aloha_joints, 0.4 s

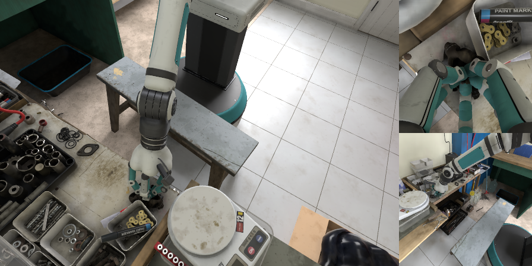R joints -21 58 71 0 21 108, 794 276 657, 46 17 -87, 8 -99 -15, 3, tips 0 -7 142, 10 -5 144, 7 8 144, -6 9 144, -9 -5 144. Torso joints 481. Camera 924 451 1259, -51 -22 -83, -52 85 9
[-0.360, 1.012, 1.239, -0.008, 0.373, 1.891, 0.02, 0.000, -0.007, 0.142, 0.010, -0.005, 0.144, 0.007, 0.008, 0.144, -0.006, 0.009, 0.144, -0.009, -0.005, 0.144, 0.481]

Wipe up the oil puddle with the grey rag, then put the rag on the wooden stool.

[-0.383, 0.985, 1.293, -0.017, 0.347, 1.904, 0.14, 0.000, 0.012, 0.127, -0.021, 0.007, 0.116, -0.014, -0.019, 0.115, 0.013, -0.019, 0.116, 0.022, 0.008, 0.115, 0.481]
